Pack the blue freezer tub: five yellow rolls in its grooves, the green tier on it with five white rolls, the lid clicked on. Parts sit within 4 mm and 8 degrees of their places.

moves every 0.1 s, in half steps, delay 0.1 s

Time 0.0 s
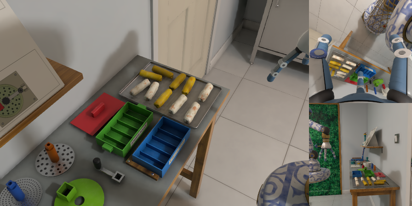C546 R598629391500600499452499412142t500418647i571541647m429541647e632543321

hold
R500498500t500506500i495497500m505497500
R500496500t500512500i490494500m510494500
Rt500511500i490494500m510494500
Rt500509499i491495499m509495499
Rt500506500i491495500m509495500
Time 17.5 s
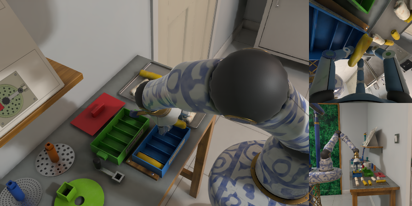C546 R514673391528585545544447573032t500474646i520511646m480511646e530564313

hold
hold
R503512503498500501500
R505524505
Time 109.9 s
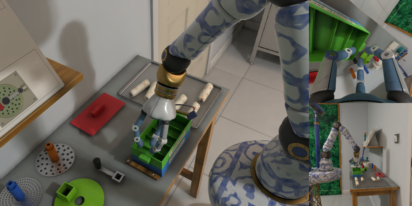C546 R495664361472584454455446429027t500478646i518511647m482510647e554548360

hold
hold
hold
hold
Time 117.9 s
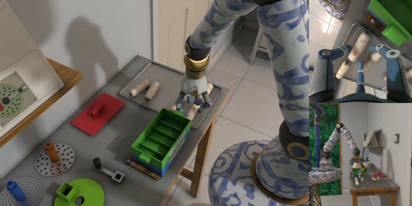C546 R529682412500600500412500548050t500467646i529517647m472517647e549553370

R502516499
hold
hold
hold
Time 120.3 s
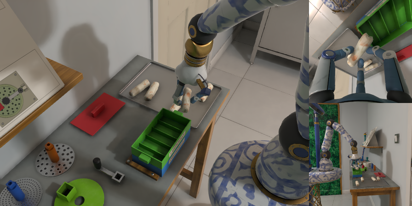C546 R521658399486599502402486512033t500474646i520512646m480512646e569542351

R455492434496438524500
R455496434494438522500
R455502434489438522500
R453506434487438520500
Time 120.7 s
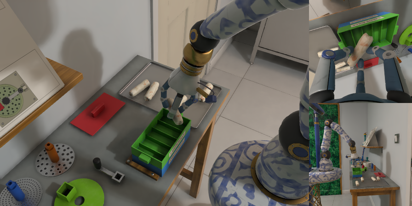C546 R511656385472595490410470468033t500474646i520512646m480512646e572542349

R454510438485438521500
R456516440484440519500
R460522447483448515500
R464526454486458510500
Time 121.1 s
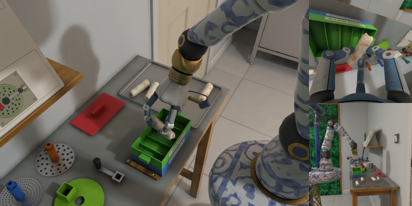C546 R500658369468588465441453435033t500474646i520512646m480512646e561545356

R474528466490472507500e450520522
R483528476495486504500
R492518488
hold
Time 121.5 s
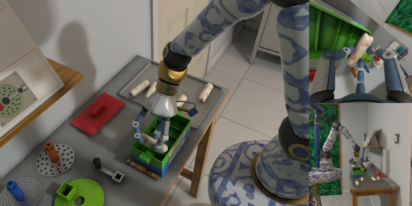C546 R495663362472585454455447428033t500474646i520512646m480512646e553548359

hold
R501498502498500501500
hold
hold
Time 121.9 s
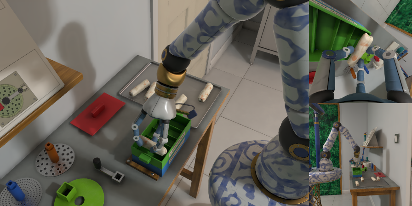C546 R495664362472584454455446429033t500474646i520512646m480512646e553548359

R500500500
hold
hold
hold
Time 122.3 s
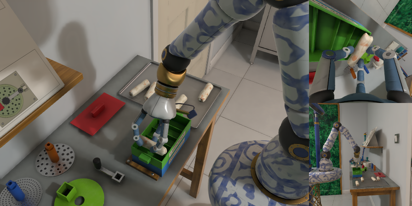C546 R495664362472584454455446429033t500474646i520512646m480512646e553548359

hold
hold
hold
hold
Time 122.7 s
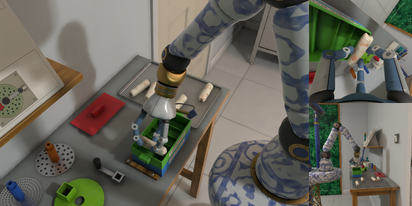C546 R495664362472584454455446429033t500474646i520512646m480512646e553548359

hold
hold
hold
hold
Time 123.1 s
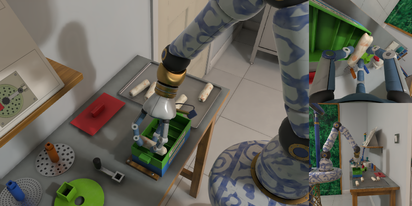C546 R495664362472584454455446429033t500474646i520512646m480512646e553548359

hold
hold
R499512498t500504499i499498500m501497500
R499522498
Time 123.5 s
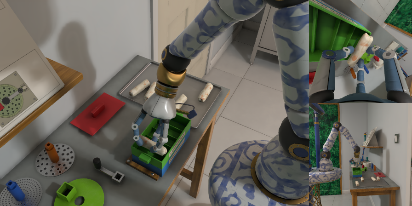C546 R495664362472584454455446429033t500474646i520512646m480512646e552548360

R499524498
R500518500
R500510500
hold
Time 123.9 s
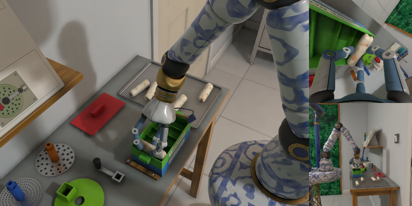C546 R495668361472584454455446429033t500474646i520512646m480512646e550550362

hold
hold
hold
hold
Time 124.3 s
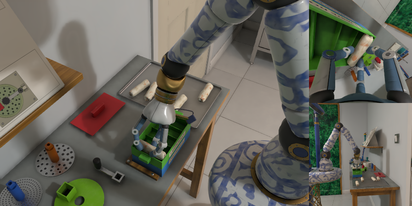C546 R495669361472584454455446429033t500474646i520512646m480512646e550550362

hold
hold
hold
Ri499497499m502499499
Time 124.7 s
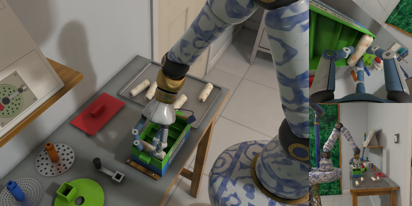C546 R495669361472584454455446429033t500474646i520512646m480512646e550550362

hold
Rt500503499i499498499
Rt500501500i499500500m500499500
Rt500499500i500501500m499500500
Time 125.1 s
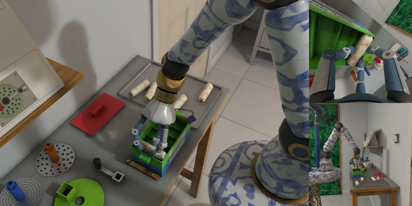C546 R495669361472584454455446429032t500474646i520511646m480512646e550550362

Rt500499500i501501500m498500500
Rt500498500i502501500m497501500
Rt500498500i503502500m497501500
Rt500495500i507504500m494503500
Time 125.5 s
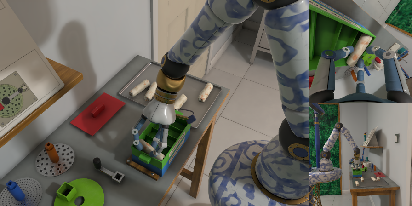C546 R495669361472584454455446429035t500472647i521513646m479512646e550550362

Rt500495500i507504500m494504500
hold
Ri503501500m497502500
R500496500
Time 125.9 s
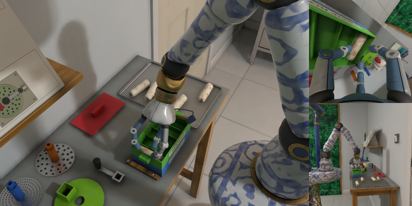C546 R495669361472584454455446429049t500467647i528517646m472516646e550550362

R501474502
R504448507502502499500
R513440534507520496500
R526446565512542492500
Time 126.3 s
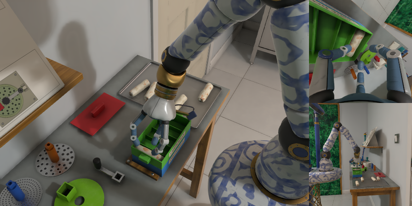C546 R495662363471585455454447429050t500467647i528517646m472517646e557546357

R534460584515558487500
R534474586514562484500
R533488588513564480500
R534496592511568478500
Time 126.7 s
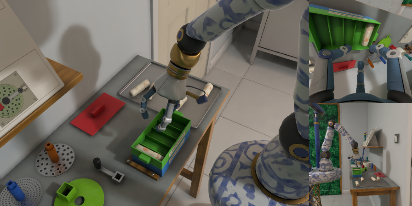C546 R501655378466591474427458446050t500467647i528517646m471517646e565543353

R534504592511568478500
R531514591508566477500
R531524589504566476500
R530534587501568475500
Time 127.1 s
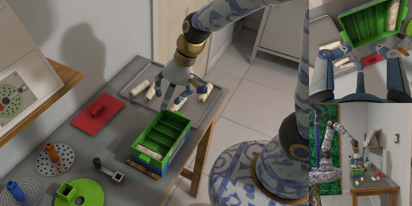C546 R510656400476597497403476492051t500467647i528517646m471517646e563544355

R529546581499566475500
R525556574498564478500
R519562561495558481500
R515564546493550483500
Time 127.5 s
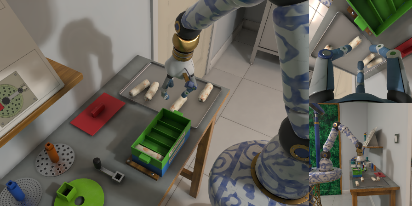C546 R516666417493600502408493538051t500467647i528517646m471517646e548551364

R509556526497532488500
R506546515498518494500
R504526507
hold
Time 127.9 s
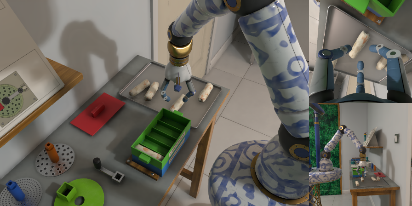C546 R518677422500600499418501557051t500467647i528517646m471517646e540558370

hold
hold
hold
hold
